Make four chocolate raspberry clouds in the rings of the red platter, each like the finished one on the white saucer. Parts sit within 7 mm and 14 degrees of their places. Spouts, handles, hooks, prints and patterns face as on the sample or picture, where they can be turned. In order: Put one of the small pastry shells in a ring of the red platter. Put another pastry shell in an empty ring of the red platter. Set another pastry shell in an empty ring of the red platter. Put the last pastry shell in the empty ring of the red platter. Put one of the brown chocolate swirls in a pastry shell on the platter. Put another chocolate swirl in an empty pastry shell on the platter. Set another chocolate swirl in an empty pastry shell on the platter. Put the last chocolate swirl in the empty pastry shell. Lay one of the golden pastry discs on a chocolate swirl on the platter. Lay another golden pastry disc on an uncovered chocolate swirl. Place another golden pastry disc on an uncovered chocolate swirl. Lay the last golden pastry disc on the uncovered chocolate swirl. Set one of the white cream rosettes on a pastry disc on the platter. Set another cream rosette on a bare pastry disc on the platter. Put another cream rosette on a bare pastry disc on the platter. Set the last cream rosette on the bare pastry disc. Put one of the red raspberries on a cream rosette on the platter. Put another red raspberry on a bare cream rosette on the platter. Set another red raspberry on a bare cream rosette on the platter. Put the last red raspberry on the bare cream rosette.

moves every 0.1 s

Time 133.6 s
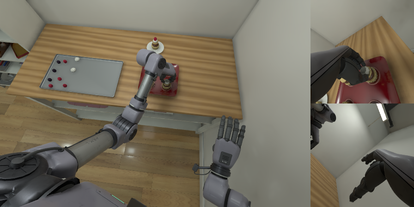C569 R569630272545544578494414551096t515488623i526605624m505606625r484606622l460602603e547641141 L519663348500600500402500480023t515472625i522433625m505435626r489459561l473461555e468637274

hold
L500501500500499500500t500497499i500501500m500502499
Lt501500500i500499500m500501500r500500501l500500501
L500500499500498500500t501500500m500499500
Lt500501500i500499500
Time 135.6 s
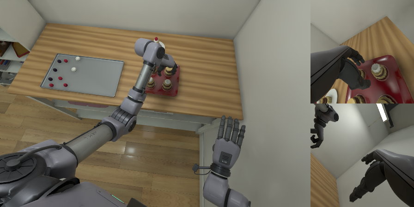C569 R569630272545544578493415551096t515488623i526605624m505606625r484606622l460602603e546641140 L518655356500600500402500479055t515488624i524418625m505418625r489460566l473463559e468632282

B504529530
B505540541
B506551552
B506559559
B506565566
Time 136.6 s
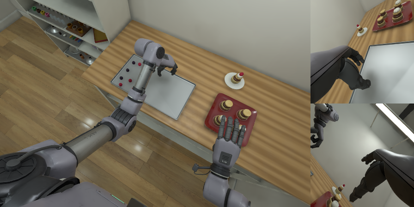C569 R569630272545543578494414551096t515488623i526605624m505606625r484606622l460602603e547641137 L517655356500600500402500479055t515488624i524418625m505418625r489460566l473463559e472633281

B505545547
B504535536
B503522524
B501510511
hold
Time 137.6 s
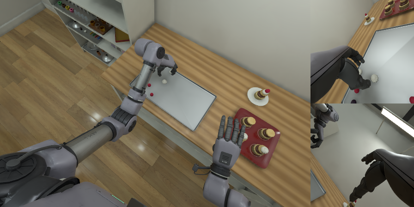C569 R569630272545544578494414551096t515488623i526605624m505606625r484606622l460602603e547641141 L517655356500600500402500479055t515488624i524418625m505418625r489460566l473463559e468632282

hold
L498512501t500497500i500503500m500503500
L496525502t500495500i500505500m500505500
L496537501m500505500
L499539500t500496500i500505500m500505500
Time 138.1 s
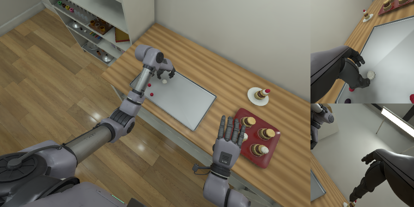C569 R569630272545544578494414551096t515488623i526605624m505606625r484606622l460602603e547641141 L516666356500600500402500479046t515484624i523423625m505423625r489460566l473463559e466634281

L500535500t500496500i500505500m500505500
L500527500t500496500i500505500m500505500
L500516501t500496500i500505500m500505500
L500508500t500496500i500505500m500505500
L500503500t500496500i500505500m500505500
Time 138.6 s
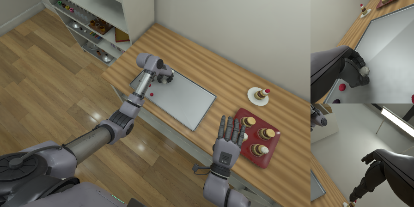C569 R569630272545544578494414551096t515488623i526605624m505606625r484606622l460602603e547641141 L516676356500600500402500479033t515478624i522430625m505430625r489460566l473463559e464636279

Lt500496500i500505500m500505500
Lt500496500i500505500m500505500
Lt500496500i500505500m500505500
Lt500495500i499505500m500505500
Lt501500500i500501500m500505500
Lt501496499i500503499m500501499
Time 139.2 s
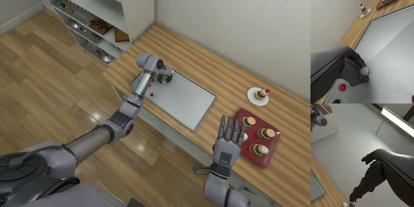C569 R569630272545544578494414551096t515488623i526605624m505606625r484606622l460602603e546641141 L516676357500600500402500479024t515476625i522436626m505437626r489460566l473463559e464636279

Lt501494499m500501499r500499498l500500498
Lt500492499i500504499m500501499r500500497
Ll500500497
L501496500m500502499r500500497
L501489500500501500500
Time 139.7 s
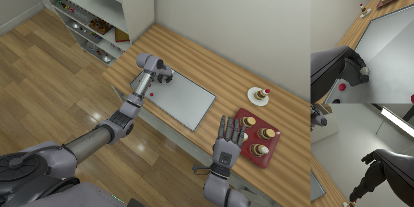C569 R569630272545544578494414551096t515488623i526605624m505606625r484606622l460602603e547641141 L516676356500600500402500479023t515475625i522436626m505437625r489460563l473463556e465636279

L505478500500503500500m500503499r500499498l500499498
L511467500500504500500
L523464499500505500500
L535468498500506500500
L544476496500507500500
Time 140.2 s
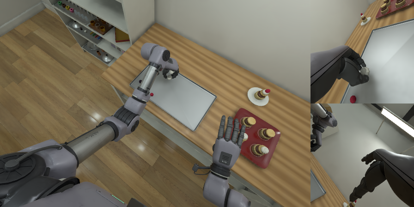C569 R569630272545543578494414551096t515488623i526605624m505606625r484606622l460602603e546641141 L525661356500600500401500486023t514475625i522436626m505437625r488459561l473462555e473630283

L549484496500507500500
L546491496500506500500
L539495497500505500500
L524499498500503500500
L511500499
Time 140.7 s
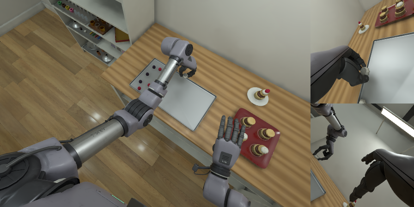C569 R569630272545543578494414551096t515488623i526605624m505606625r484606622l460602603e546641141 L546656354500600500400500496023t514475625i522436626m505437625r488459561l473462555e486618286

hold
hold
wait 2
L500500500
L501500500
hold
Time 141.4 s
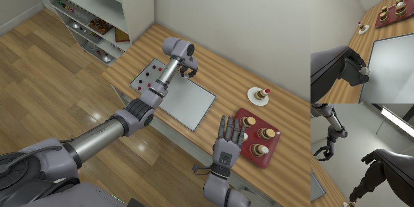C569 R569630272545544578494414551096t515488623i526605624m505606625r484606622l460602603e547641141 L547656354500600500400500496023t515475625i522436626m505437625r488459561l473462555e486617285

hold
hold
B500499497
B501498489
B503496476
B504494463
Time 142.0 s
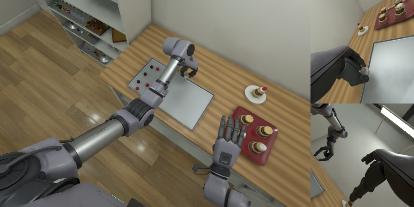C569 R569630272545544578494414551096t515488623i526605624m505606625r484606622l460602603e547641141 L547656354500600500400500496023t514475625i522436626m505437625r488459561l473462555e486617286

B505492452
B506491443
B507489435
B508488427
B508487422
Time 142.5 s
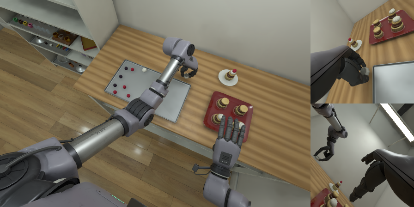C569 R569630272544544578494414551096t515488623i526605624m505606625r484606622l460602603e547641140 L547656354500600500400500496023t514475625i522436626m505437625r488459561l473462555e486617285

B508487421
B508487420
B508487423
B508488426
B507489432
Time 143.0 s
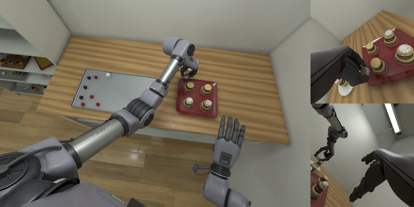C569 R569630272544544578494414551096t515488623i526605624m505606625r484606622l460602603e547641141 L547656354500600500400500496023t514475625i522436626m505437625r488459561l473462555e486617286

B506491442
B505492451
B504493461
B503495473
B502498487
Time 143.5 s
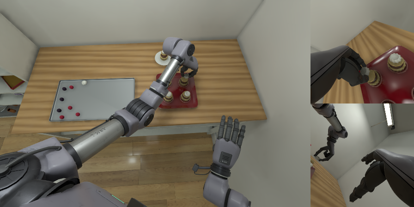C569 R569630272544544578493414551096t515488623i526605624m505606625r484606622l460602603e546641141 L547656354500600500400500496023t514475625i522436626m505437625r488459561l473462555e486617286

hold
hold
hold
hold
hold
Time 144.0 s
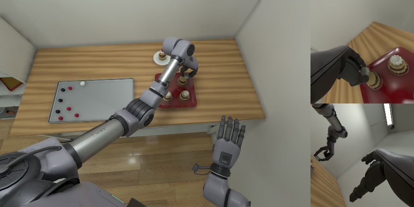C569 R569630272545544578494414551096t515488623i526605624m505606625r484606622l460602603e546641141 L547656354500600500400500496023t514475625i522436626m505437625r488459561l473462555e486617286

hold
L497506502
L494511504
L493514503
L496513502
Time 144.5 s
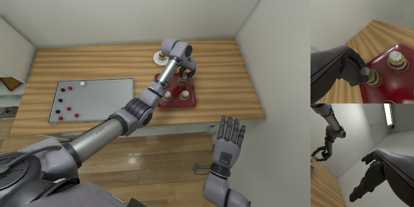C569 R569630272545544578494414551096t515488623i526605624m505606625r484606622l460602603e547641141 L545660355500600500400500496023t514475625i522436626m505437625r488459561l473462555e485618286

L499510501
L500506501
hold
hold
hold
Lt501495499i500503500m500501500
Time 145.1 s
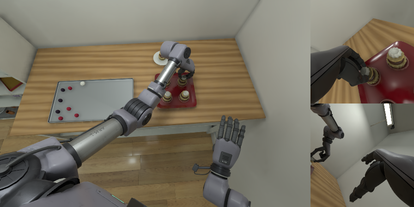C569 R569630272545544578494414551096t515488623i526605624m505606625r484606622l460602603e547641141 L545663355500600500400500496023t515475625i522436626m505437625r488459561l473462555e484618286

L500500500500501500500t500498500i500501500
L500500499500502500500t500501500i500499500m500499500
hold
L500500500500501500500t500501500i500499500m500499500
L499498500500501500500t500501500i500499500m500499500
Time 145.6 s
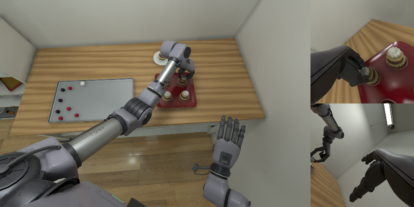C569 R569630272545544578494414551096t515488623i526605624m505606625r484606622l460602603e547641141 L545663355500600500400500498026t514477625i522434626m505436626r488459561l473462555e484618287

L498490500500501500500t500503500i500497500m500497500
L494483500500501500500t500506500i501493500m500492500r500500502l500500501
L478483500500501500500t500507500i501490500m500489500r500501503l500501503
L459488499500501500500t501508500i501489500m500488500r500501504l500501504
L447495499500502500500t501505500
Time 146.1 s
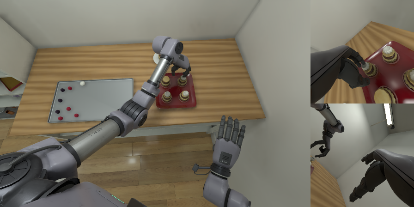C569 R569630272544544578494414551096t515488623i526605624m505606625r484606622l460602603e547641141 L533656355500600501400500500047t515485625i523423626m505423626r489460564l473463558e480622286

L441498499t500502499i500497499r500500502l500500502
L440500499499502500500
L441501499499502500500r500500501
L440501499
L440501499499502500500
